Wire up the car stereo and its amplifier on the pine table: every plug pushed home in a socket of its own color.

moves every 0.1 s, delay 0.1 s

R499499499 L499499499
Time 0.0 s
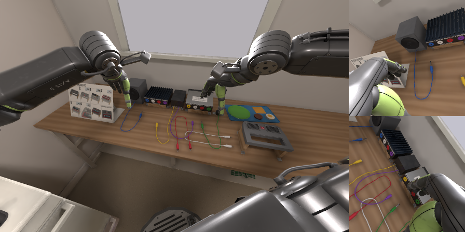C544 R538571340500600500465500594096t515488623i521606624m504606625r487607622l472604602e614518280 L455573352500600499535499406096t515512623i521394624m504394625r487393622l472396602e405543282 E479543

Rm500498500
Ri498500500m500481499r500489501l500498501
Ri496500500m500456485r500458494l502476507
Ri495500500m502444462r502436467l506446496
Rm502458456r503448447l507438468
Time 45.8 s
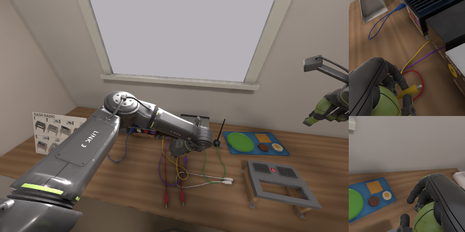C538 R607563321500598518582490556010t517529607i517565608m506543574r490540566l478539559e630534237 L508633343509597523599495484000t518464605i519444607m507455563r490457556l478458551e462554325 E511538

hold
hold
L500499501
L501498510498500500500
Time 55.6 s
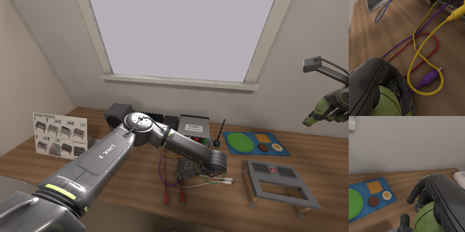C538 R607563321500598518582490556010t517529607i517565608m506543574r490540566l478539559e630534237 L515646324503599515598500479000t518461605i520451606m506457570r490460563l479461557e472572322 E511538

Lt503478486i505519485m500500497r500500497
Lt503478485i505519484m500500497r500500497l500500498
Lm500500497
Lm500500497r500499498l500499498
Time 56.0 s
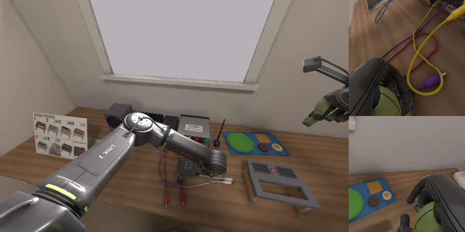C538 R607563321500598518582490556010t517529607i517565608m506543574r490540566l478539559e630534237 L516646324503599515598500479000t518461605i520451607m507456566r490460559l479461553e472572322 E511538

Lr500499498
Lm500499498
L499499499i505519484l500499499
L499498499t502486492i503511491m500500502r500500501l500500501
L500498500t500500499i499495498m500500505r499499505l500501505
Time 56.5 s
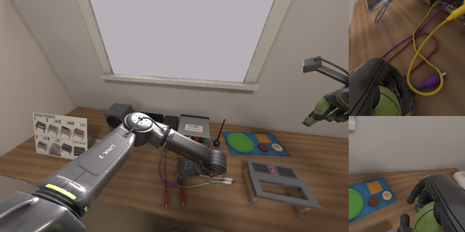C538 R607563321500598518582490556010t517529607i517565608m506543574r490540566l478539559e630534237 L516646324503599515598500479000t518461605i520451607m507456563r491459557l479460552e472572322 E511538

L502497500500498500500t500509501i498485501m500501509r500500506
L504496501500497500500t500512502i498485500e503507498
L503496503t500512503i498487502m499500505r500500502l500500502e498508499
L501498506t500505500i499496500r500500502l500500502e497508499
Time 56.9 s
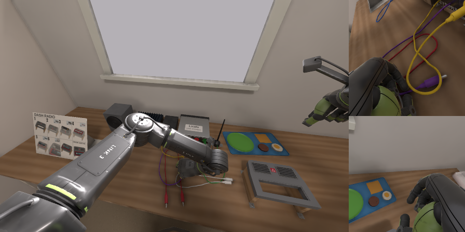C538 R607563321500598518582490556010t517529607i517565608m506543574r490540566l478539559e630534237 L517645324503599515598500481005t518467606i518438607m507457571r490459563l479461557e472573322 E511538

L501499511t500500499m500500502e498507499
L501499514i500502500r500500502l500500502e500506499
L502499515r500500502e499505499
L502500515e500504499
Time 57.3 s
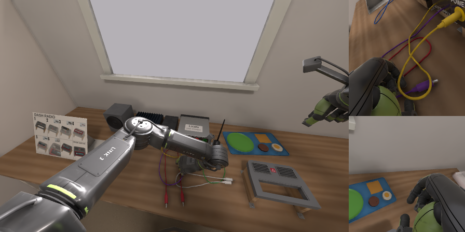C538 R607563321500598518582490556010t517529607i517565608m506543574r490540566l478539559e630534237 L518645328502599514598500481011t517472606i517434607m506457574r490459565l478461559e472576321 E511538

L501501512e500503499
L501502508e501506498
L500501504
hold
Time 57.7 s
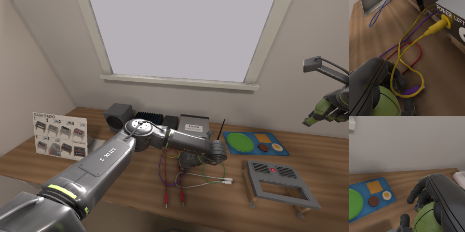C538 R607563321500598518582490556010t517529607i517565608m506543574r490540566l478539559e630534237 L519646334502599514598500481011t517471606i517435608m507457574r490460566l478461559e472578321 E511538

hold
Li500501500
Lt500496500i500505500
L500500500e499504499
Lt500496500i500505500e499505499
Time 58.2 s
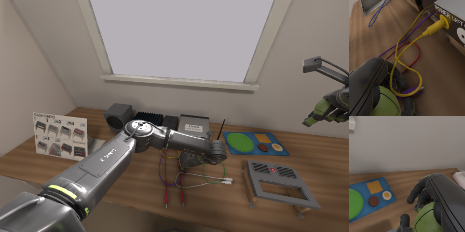C538 R607563321500598518582490556010t517529607i517565608m506543574r490540566l478539559e630534237 L519646334502599515598500481008t517470606i518437608m507457574r490459566l478461560e472578321 E511538

Li500505500
Lt500498500i500505500
Lt500503500i501505500
Lt501493497i502508496m500500499r500500499l501500499
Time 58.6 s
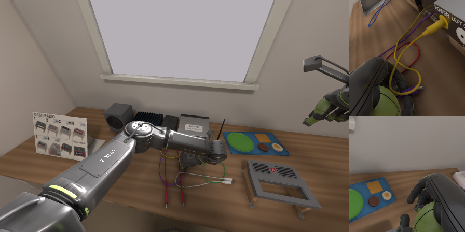C538 R607563321500598518582490556010t517529607i517565608m506543574r490540566l478539559e630534237 L519646334502599515598500481003t517467606i518442608m507457574r490459566l478461560e471579320 E511538

Lt502483491i503515490m500500497r500500497l501500497
Lt503476486i504520485
Lt503477487m500500497r500500497
Lm500500497r500500497l501500498
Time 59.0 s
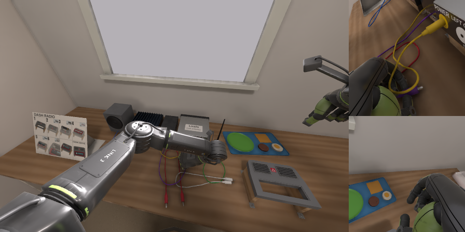C538 R607563321500598518582490556010t517529607i517565608m506543574r490540566l478539559e629534237 L519646334502599515598500481000t517465605i519444607m507457572r490460563l479461557e471579320 E511538

Lm500500497l501499498
Lt503478487i504521486m500500497r500500497l500499498
Lm500500497r500500497l500500498
hold
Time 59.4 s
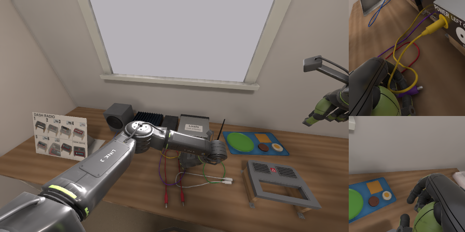C538 R607563321500598518582490556010t517529607i517565608m506543574r490540566l478539559e630534237 L519646334503599515598500481000t516464605i519444607m507458567r491460560l479460554e471579320 E511538

Lt504478486m500500497r499499497l500500498
L499499499
L498499493e500497500
L496497485500500499500i505522485m500499499r500499499l500499499e500491502
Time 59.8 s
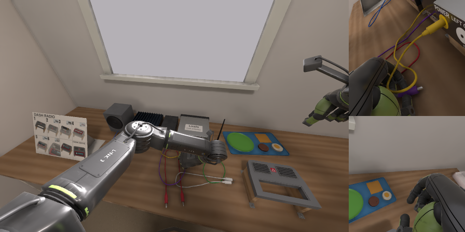C538 R607563321500598518582490556010t517529607i517565608m506543574r490540566l478539559e630534237 L519646333502599515598500481000t516464605i519444608m507458565r490459557l479460552e471579320 E511538

L495491477e500483504
L493483471e501474505
L493470472501499499500t504480488i505520486m500499499r500499499l500499499e500466505
L492459477t504478486i505522484e499459504
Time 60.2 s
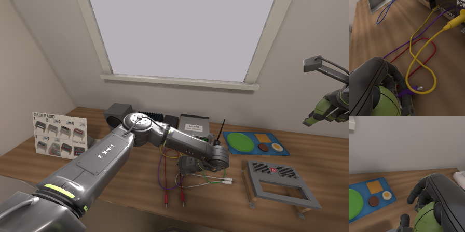C538 R607563321500598518582490556010t517529607i517565608m506543574r490540566l478539559e630534237 L517641324504599515598499481000t516464606i518444608m507457564r490458557l478459552e471572322 E511538

Re500500500 L481458486501499499500m500499499r500499499e491449504
L467465494501498499500m500499499e481445502
L456477502501498499500e466459503
L451489508e455479504
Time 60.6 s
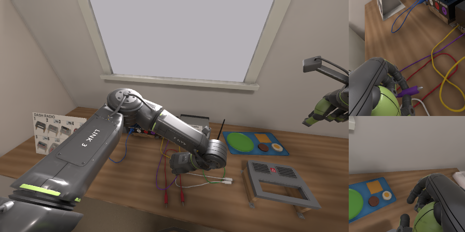C538 R607563321500598518582490556010t517529607i517565608m506543574r490540566l478539559e629534237 L507625319505598518599498483000t516464606i519444608m506455563r490457556l478458551e466552324 E511538

L449496513501499499500t504479487i505521485e450495503
L450499517t504481489i504519487e446501501
L452500520501499499500t503485492i503515491m500499499r499499499l500500499e450499496
L454501523502498499500t502490495i502512494
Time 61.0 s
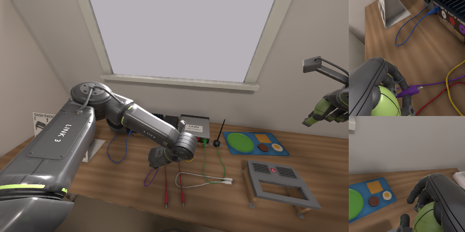C538 R607563321500598518582490556010t517529607i517565608m506543574r490540566l478539559e630534237 L486624326507598519599496484000t517464606i519444608m506455562r490457556l478458551e445547325 E511538

L458504528
L463508532502499500500t502488494i501513492m500500501l501500500
L473513536502499499500
L484517537502499499500t503486492i498514490r500500501
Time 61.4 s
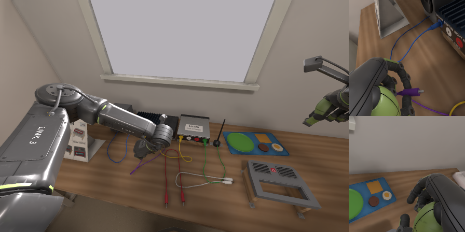C538 R608563321500598518582490556010t517529607i517565608m506543574r490540566l478539559e630534237 L469627339508597522599495486001t516465606i523444609m506454562r489457555l478458550e426546322 E511538

L492516532t504484491i500517488l500500501
L497512524t505481489i502519486
L499507513t505479488i504520485
hold
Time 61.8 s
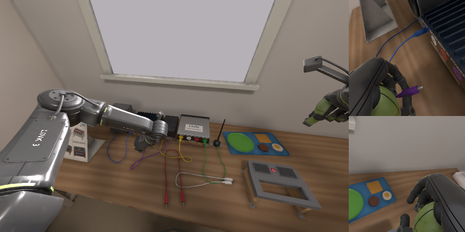C538 R607563321500598518582490556010t517529607i517565608m506543574r490540566l478539559e630534237 L466633352508597523599495487001t517465606i519444608m506454563r490457556l478458551e424550321 E511538

L500499500501500499500t503484491i504516489m500500499r500500499l500500499
L500499499t502488494i503513492
L500499500t502490495i503512493
L502499508498499500500l501500500
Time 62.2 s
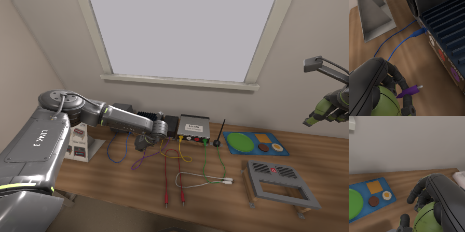C538 R607563321500598518582490556010t517529607i517565608m506543574r490540566l478539559e630534237 L466634352509597523599494487001t518465606i518443609m506454562r490457555l477458550e424551322 E511538

L504498518496498501500m500500501
L505498523495498501500
L505499524496498500500
L504499519497499500500
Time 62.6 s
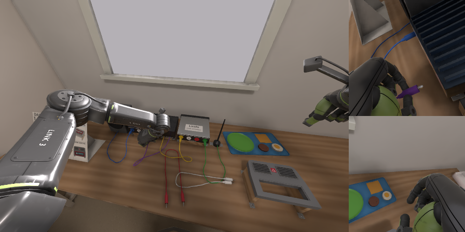C538 R607563321500598518582490556010t517529607i517565608m506543574r490540566l478539559e630534237 L468634361507598517599494490001t518465606i518444609m506454562r490457555l478458550e429552323 E511538

L502498512t501486493i503514491
L501498506i503515490
L499499502501500500500t501485493
hold
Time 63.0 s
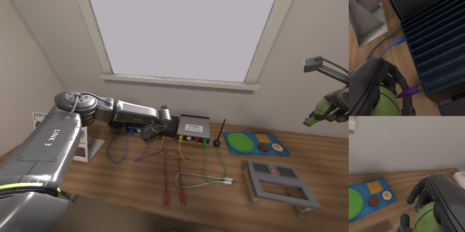C538 R607563321500598518582490556010t517529607i517565608m506543574r490540566l478539559e630534237 L469633365507598516599495490001t517465606i519444609m506454563r490457555l478458550e431553324 E511538

L499499499
hold
hold
L499499500500497500500
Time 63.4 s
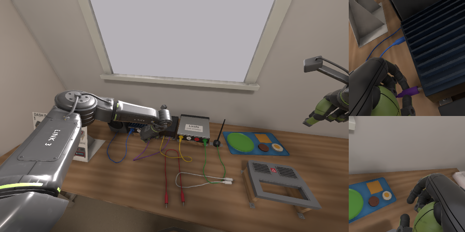C538 R607563321500598518582490556010t517529607i517565608m506543574r490540566l478539559e630534236 L469633365507598516599495490001t517465606i519444609m506454563r490457555l478458550e431553324 E511538

L500499500500494500500
L500499501500495500500
L500500501
L500499502
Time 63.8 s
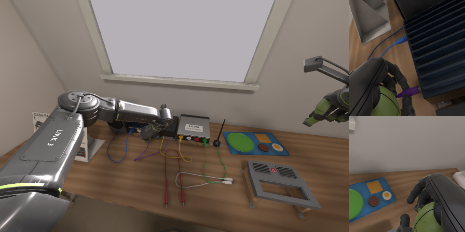C538 R607563321500598518582490556010t517529607i517565608m506543574r490540566l478539559e630534236 L469633366506598516600495497001t517465606i519444609m506454563r490457555l478458550e432553324 E511538

L500499502
L500499503
L500499504
L500499506t504484491i503517488
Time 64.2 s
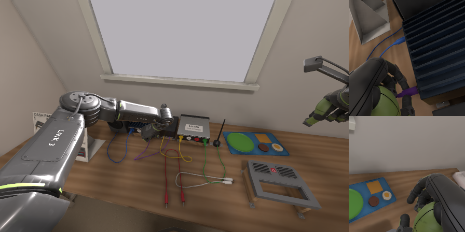C538 R607563321500598518582490556010t517529607i517565608m506543574r490540566l478539559e630534237 L470634367505599516600495497001t516465606i519443609m506454563r490457555l478458550e433554324 E511538

L501499507t504482490i503519486l500500501
L503498508t505480488i504521484
L503498509t505478487i505522483
L504499509
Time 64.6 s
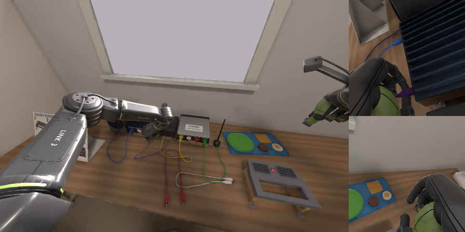C538 R608563321500598518582490556010t517529607i517565608m506543574r490540566l478539559e630534237 L470634369505599516600495497000t515464605i519444608m506454563r490457555l477458551e435554325 E511538

L504498510l501500500
L504499510t506479487
L503499510
hold
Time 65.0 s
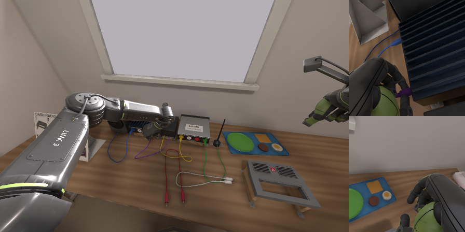C538 R608563321500598518582490556010t517529607i517565608m506543574r490540566l478539559e630534238 L471634370505599516600495497000t513463604i518443608m506454563r490457555l478458551e436555326 E511538

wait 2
L503498510
L503498511
L504498512
hold
